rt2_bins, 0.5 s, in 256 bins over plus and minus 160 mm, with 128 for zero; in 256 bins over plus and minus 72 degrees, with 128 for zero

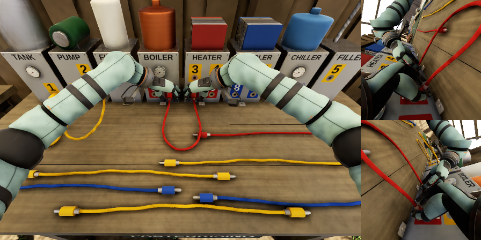R 699 -49 47, 39 10 -91, 9 99 15, 23, tips 12 22 105, 18 57 106, 3 57 105. L 701 40 46, 38 -13 -91, -2 99 -15, 23, tips 12 -21 104, 18 -57 105, 3 -57 106. Base. Head 0 27. Camera 251 0 392, 70 0 -71, 0 -100 0

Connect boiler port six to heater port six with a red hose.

0 124 124 141 128 128 126 184 128 128 128 128 128 128 128 128 128 124 129 141 128 128 131 185 128 128 128 128 129 128 128 128 128 128 128 128 128 128
